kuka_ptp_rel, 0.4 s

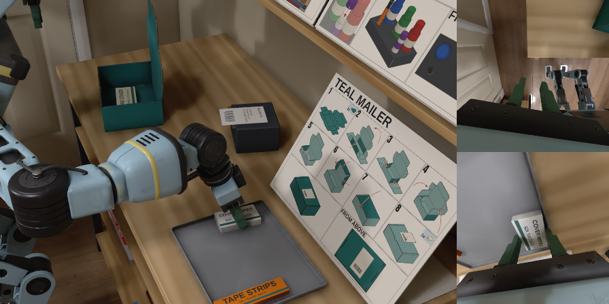R joints 142 81 -111 95 -95 69 23, 533 -548 847, 34 -5 -94, 15 99 0, 49. L joints 154 80 -88 135 -63 108 -136, 327 341 983, 1 -1 -100, -25 -97 0, 30. Torso joints 305. Base. Camera 107 -1347 1667, 37 72 -59, 89 -45 0

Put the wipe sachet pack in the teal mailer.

R: PTP_REL {A1 2.13, A2 0.39, A3 2.57, A4 2.10, A5 0.66, A6 4.74, A7 -1.34}
R: GRIP(42.6)
L: PTP_REL {A1 0.01, A2 0.16, A3 0.02, A4 0.05, A5 0.00, A6 0.03, A7 -0.09}
